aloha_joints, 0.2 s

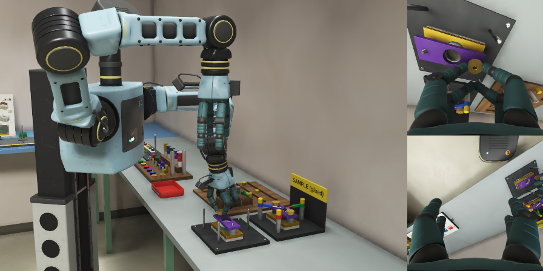R joints -10 132 32 109 -45 91 125, 389 -271 381, 0 0 -100, 0 100 0, 112, tips 19 -66 131, 19 66 131, -19 66 131, -19 -66 131. L joints 94 30 -113 121 -106 80 -129, 376 98 75, 14 15 -98, -74 67 0, 18, tips 19 17 129, 19 -17 131, -19 -5 127, -19 4 126. Torso joints 663. Base. Camera 509 -1156 566, -16 97 -20, 99 16 1
[1.637, 0.524, -1.968, 2.104, -1.854, 1.389, -2.246, 0.16, 0.019, 0.017, 0.129, 0.019, -0.017, 0.131, -0.019, -0.005, 0.127, -0.019, 0.004, 0.126, -0.170, 2.307, 0.551, 1.903, -0.790, 1.580, 2.182, 1.00, 0.019, -0.066, 0.131, 0.019, 0.066, 0.131, -0.019, 0.066, 0.131, -0.019, -0.066, 0.131, 0.663, 0.000, 0.000, 0.000]

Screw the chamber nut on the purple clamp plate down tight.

[1.670, 0.556, -2.005, 2.149, -1.914, 1.297, -2.657, 0.03, 0.019, -0.014, 0.111, 0.019, 0.029, 0.095, -0.019, 0.028, 0.099, -0.019, -0.028, 0.099, -0.170, 2.307, 0.551, 1.903, -0.790, 1.579, 2.182, 1.00, 0.019, -0.066, 0.131, 0.019, 0.066, 0.131, -0.019, 0.066, 0.131, -0.019, -0.066, 0.131, 0.663, 0.000, 0.000, 0.000]
